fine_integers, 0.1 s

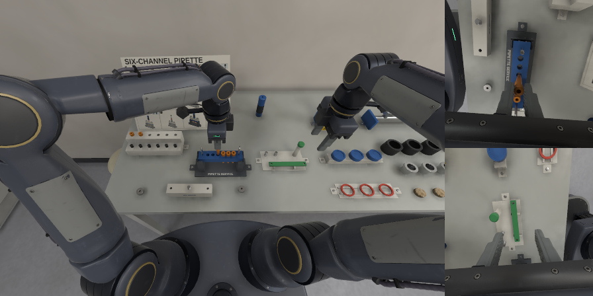R 341 -332 977, 1 0 -100, -100 9 -1, 50. L 378 -26 947, 0 0 -100, 100 -9 0, 15. Base. Head -6 55. Camera 43 -8 1406, 56 -6 -82, -10 -100 0
34059,-33211,97674,-21162,23132,-27,4990,37826,-2586,94744,-23174,-21173,22,1497,0,0,0,-981,9659

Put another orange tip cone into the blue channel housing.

34051,-33220,97673,-21165,23134,-30,4990,37834,-2525,92969,-23174,-21155,32,1097,10,-1,5,-970,9658
